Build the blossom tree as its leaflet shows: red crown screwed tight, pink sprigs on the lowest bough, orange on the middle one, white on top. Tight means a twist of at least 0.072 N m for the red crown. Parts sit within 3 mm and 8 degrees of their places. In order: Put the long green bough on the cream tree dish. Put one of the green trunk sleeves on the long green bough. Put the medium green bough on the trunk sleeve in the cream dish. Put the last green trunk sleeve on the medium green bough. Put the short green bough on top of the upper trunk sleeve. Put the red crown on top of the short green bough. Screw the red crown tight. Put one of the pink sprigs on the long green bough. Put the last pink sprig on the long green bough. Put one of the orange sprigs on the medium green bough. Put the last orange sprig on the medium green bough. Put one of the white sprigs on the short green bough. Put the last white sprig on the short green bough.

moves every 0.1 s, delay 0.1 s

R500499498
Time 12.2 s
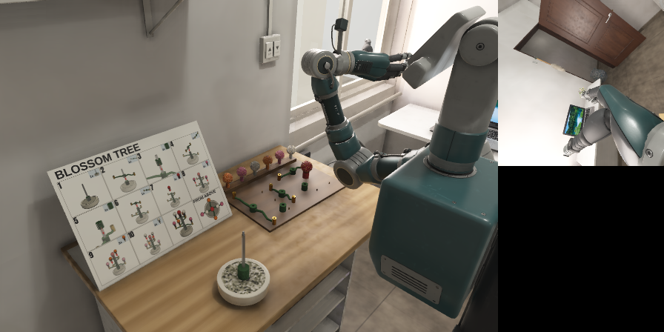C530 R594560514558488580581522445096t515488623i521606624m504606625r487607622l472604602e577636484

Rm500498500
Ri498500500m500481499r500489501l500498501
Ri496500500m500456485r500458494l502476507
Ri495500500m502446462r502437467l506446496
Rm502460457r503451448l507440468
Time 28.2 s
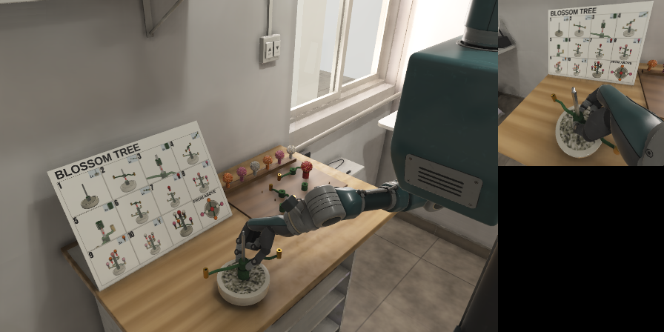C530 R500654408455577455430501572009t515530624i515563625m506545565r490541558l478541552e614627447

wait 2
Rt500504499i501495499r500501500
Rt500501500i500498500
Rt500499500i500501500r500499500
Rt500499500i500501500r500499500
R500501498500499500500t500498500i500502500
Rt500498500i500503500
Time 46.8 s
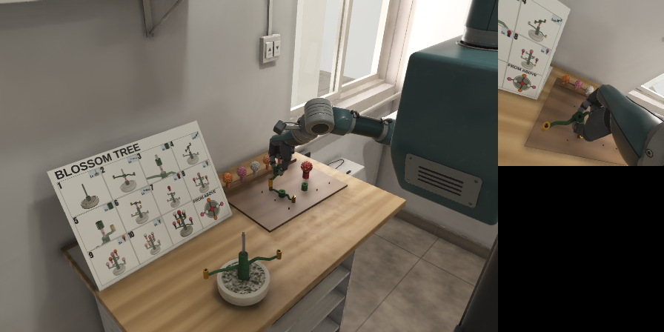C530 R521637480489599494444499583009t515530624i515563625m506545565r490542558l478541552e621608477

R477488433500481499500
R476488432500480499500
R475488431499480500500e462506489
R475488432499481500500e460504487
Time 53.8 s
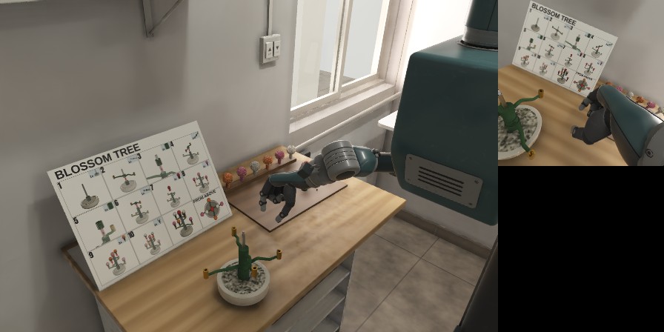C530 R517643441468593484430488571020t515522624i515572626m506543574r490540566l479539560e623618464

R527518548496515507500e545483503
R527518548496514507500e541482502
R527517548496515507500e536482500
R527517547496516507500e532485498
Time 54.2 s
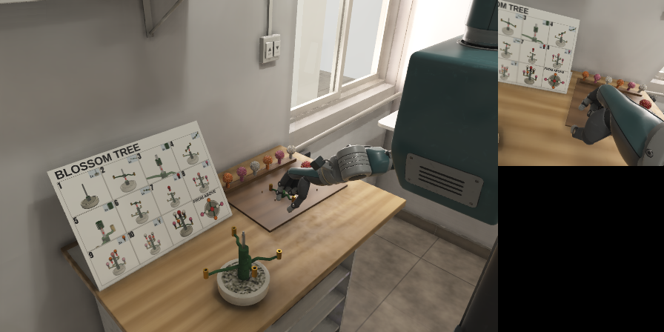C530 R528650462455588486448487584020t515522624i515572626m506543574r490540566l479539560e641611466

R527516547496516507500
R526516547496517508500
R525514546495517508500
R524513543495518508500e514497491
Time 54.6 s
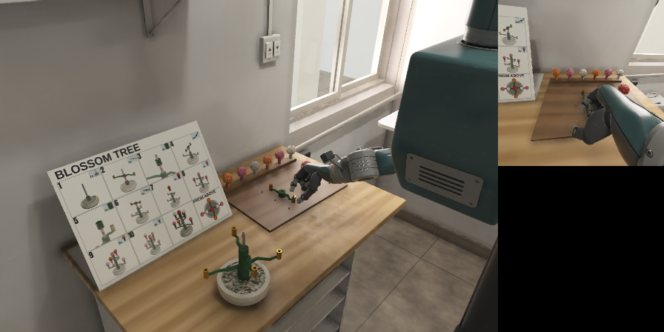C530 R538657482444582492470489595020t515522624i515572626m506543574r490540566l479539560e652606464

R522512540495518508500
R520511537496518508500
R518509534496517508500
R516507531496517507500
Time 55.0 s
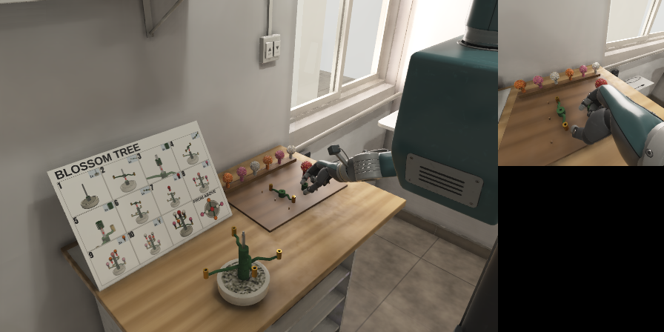C530 R546661499434575501496494600020t515522624i515572626m506543574r490540566l479539560e657606459

R512505525496515506500e498506492
R509502518497512505500
R504500509
R502500502500502501500
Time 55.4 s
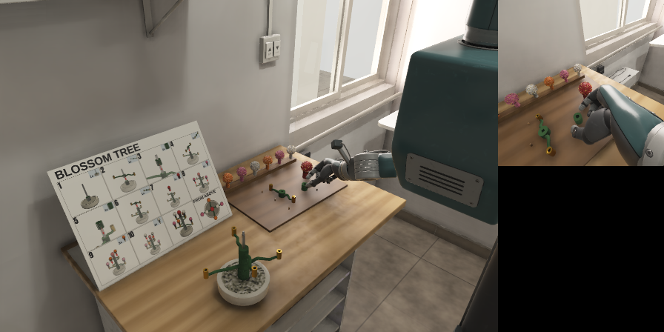C530 R550663509429570510515500599020t515522624i515572626m506543574r490540566l479539560e656609456

hold
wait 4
R499499498
hold
hold
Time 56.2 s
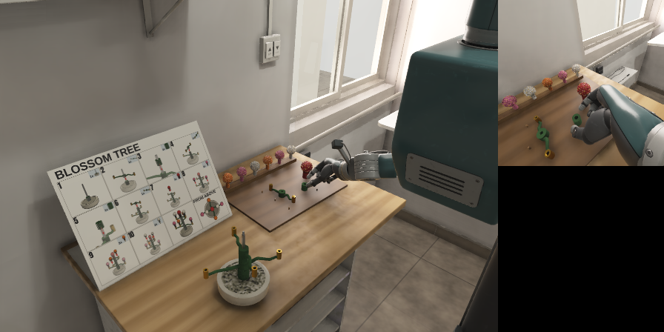C530 R550663510429569511515500599020t515522624i515572626m506543574r490540566l479539560e656609455

hold
R497502502
R494505504
R493509503
R495512502
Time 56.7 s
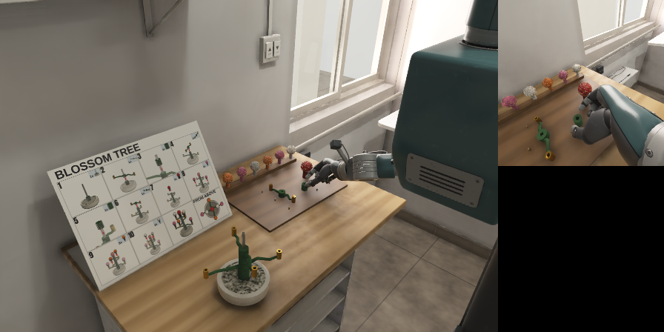C530 R549664511429569511515500599020t515522624i515572626m506543574r490540566l479539560e655610455

R497512500
R499510499
hold
hold
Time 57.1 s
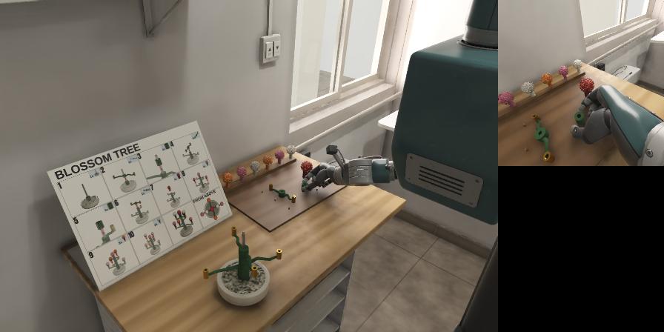C530 R548669511429569511515500599020t515522624i515572626m506543574r490540566l479539560e652613454

R500500499
hold
Rt501503500i500497500
R501499499t500508500i500491500
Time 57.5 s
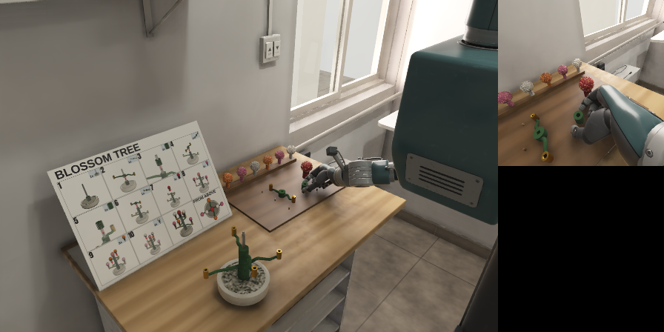C530 R548669511429569511515500599020t515522624i515572626m506543574r490540566l479539560e651613453

R501500500500501500500t500503500i500496500
Rt500506499i500494499m500500498r500501498l500500499
Rt500501500i500497500m500501500r500501500l500499500
Rt500503500i500495500
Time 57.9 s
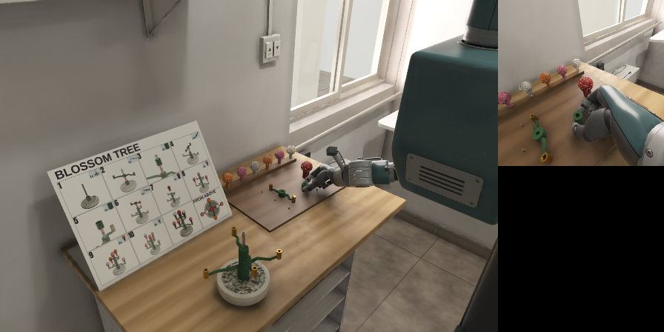C530 R548669512429569511516500599012t515528624i515565625m506543574r490540566l479539559e651613453

Rt500503500m500500501l500500501
R500499498t500504500i500499500
Ri500496499l500501499
Rt500504499i501493498m500500497r500500497l501500497
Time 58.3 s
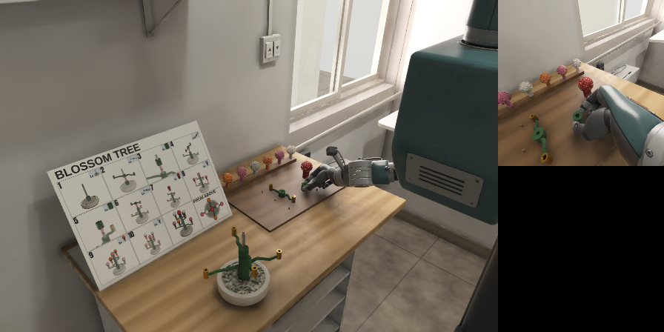C530 R548669512429569512516500599008t515530624i515563626m507543574r490541566l479539560e651613453

Rl501500497
R500498499t500506498i501492498m500500497r500500497
R500491499t501507498m500500497r500500497l500500498
R500483497i501494499m500500497l500500498e507491509
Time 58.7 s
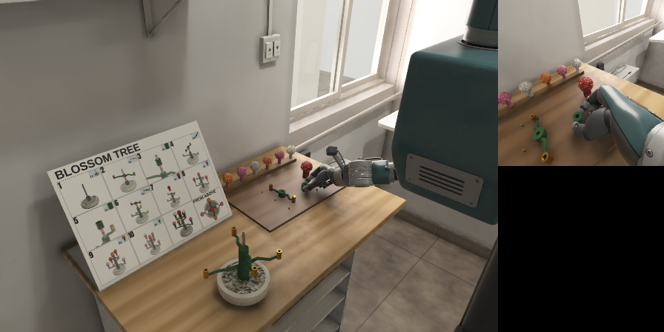C530 R548669512429569511516500599008t515529624i515560625m507544571r491541563l479539557e651613453

R496475489500498500500
R491471479500497500500m500500497r499501498l500501498
R485471466500495500500
R481474456500494500500e502500498
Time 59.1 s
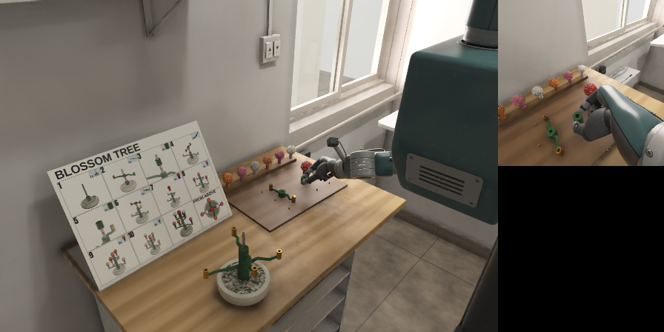C530 R546659506429570510513500599008t515530624i516561626m507544567r490541560l479540554e654610456

R480476452500493500500e499503497
R479476452500493500500e496505496
R479477452500492500500e494507493
R479478451501492500500e491509492
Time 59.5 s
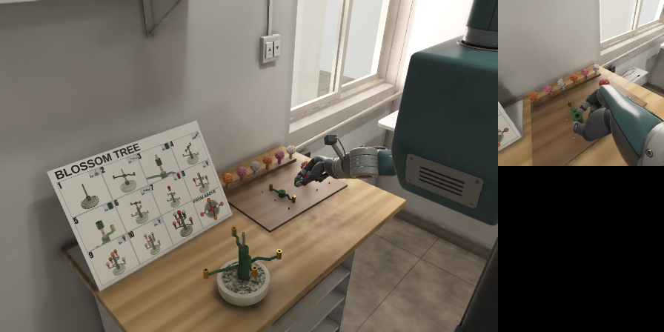C530 R538649487428570503504500600008t515530624i516561626m507544566r490541559l478540554e654612454

R480480450500493500500e489512490
R480480450500493500500e486514489
R480481450500493501500e484514488
R479482450500492501500e481515487
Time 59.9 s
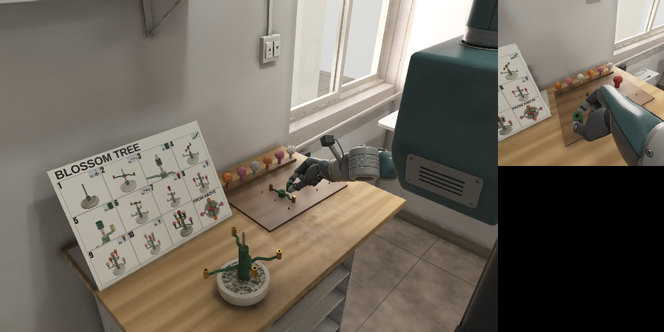C530 R530641467428570496494500600008t515530624i516561626m507544566r490541559l478540554e648617450

R478483450500492500500e477515485
R477483449500492500500e474516483
R476484450500492500500e471515481
R475485450500492500500e468515480
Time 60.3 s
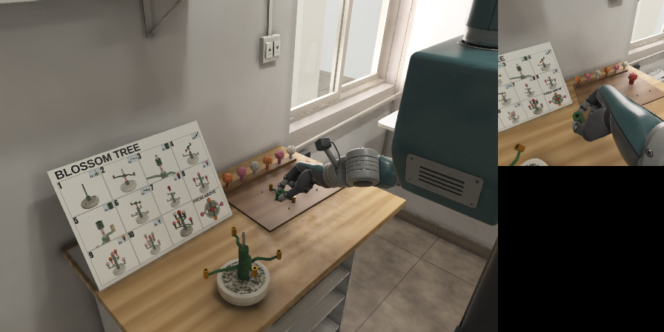C530 R521634446429569488483500599008t515530624i516561626m507544566r490541559l478540554e639623443

R474486451500493500500e466514479
R473487452500494500500e464512477
R475488455500494500500e466509478
R478489460500494500500e470506480
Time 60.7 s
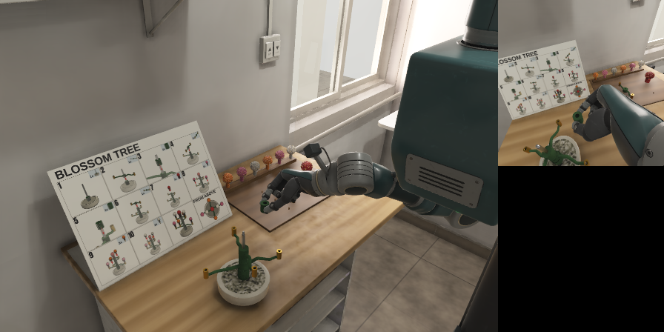C530 R511628427430569482474500597008t515530624i516561626m507544566r490541559l478540554e625629434

R484492471500496500500e478504485
R489495481500497500500e485502490
R494498490e493501496
hold
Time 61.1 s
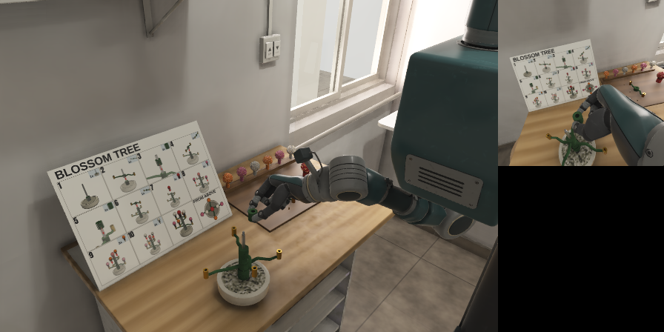C530 R505625416432570478469500595008t515530624i516561626m507544566r490541559l478540554e615631427

hold
R500500499
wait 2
R496501491
R493501484
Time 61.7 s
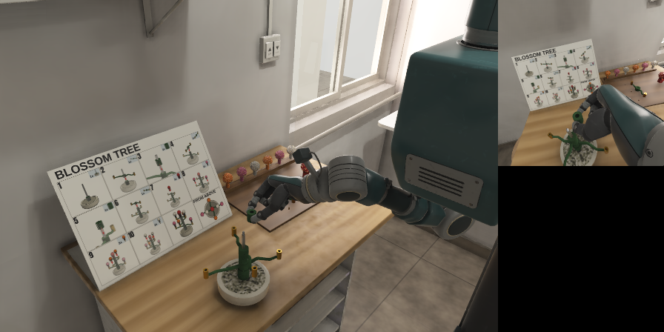C530 R505625416432569478469500595008t515530624i516561626m507544566r490541559l478540554e614631427

R491502480
R491502482
R493504489
R496506497
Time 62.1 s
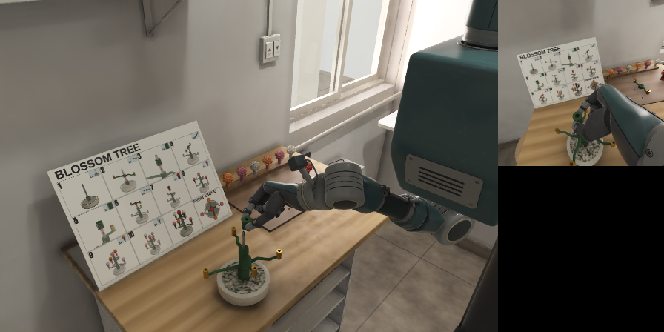C530 R502626409432570478469500595008t515530624i516561626m507544566r490541559l478540554e611632422

R498508501e501500504
R499508500e502500505
R500507499
R500506499
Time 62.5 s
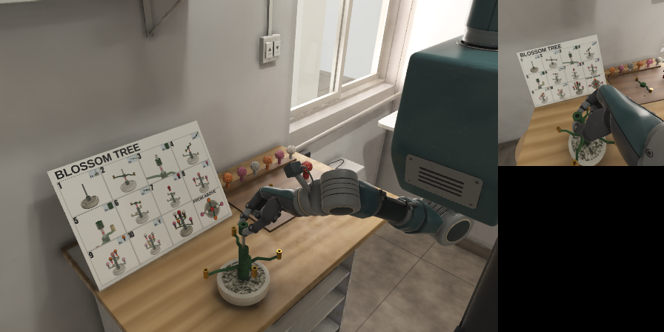C530 R500629409432569478469500595008t515530624i516561626m507544566r490541559l478540554e611632422

R500505499
hold
hold
hold
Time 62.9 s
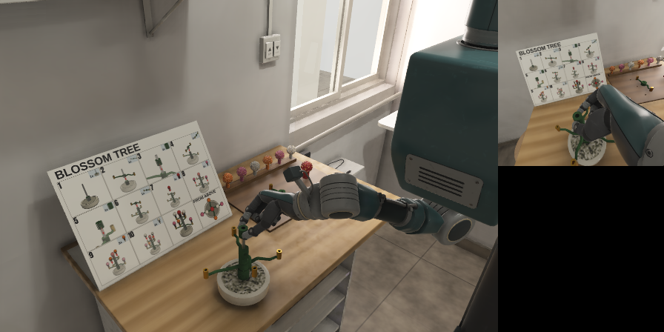C530 R500631409432569478469500595008t515530624i516561626m507544566r490541559l478540554e612632422

R500506499
R500513499
R500518499
R500519499
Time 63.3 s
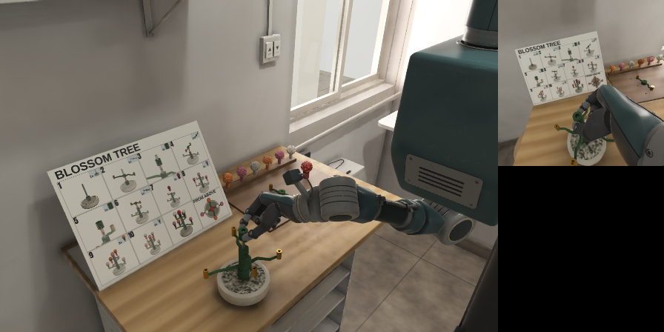C530 R500633409432570478469500595008t515530624i516561626m507544566r490541559l478540554e613632423

R500516499
R500511499e503500504
R500505499
hold
